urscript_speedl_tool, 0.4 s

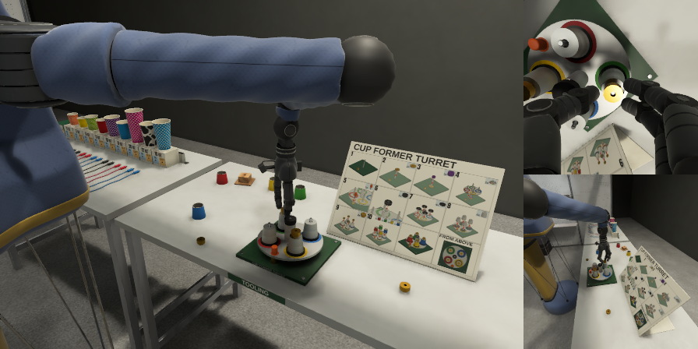R 66 583 1062, 0 100 0, -14 0 99, 31, tips 0 -27 177, 15 26 178, -15 26 178. Base. Camera 710, -1 40 91, 100 2 0

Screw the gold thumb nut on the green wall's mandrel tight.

speedl(in_tool([-0.006, 0.002, 0.001, 0.00, 0.00, -1.78]), a=5)
rq_move(203)
set_thumb([0.000, 0.000, 0.000])
set_index([0.000, 0.000, 0.000])
set_middle([0.000, 0.000, 0.000])
set_base([0.000, 0.000, 0.000])
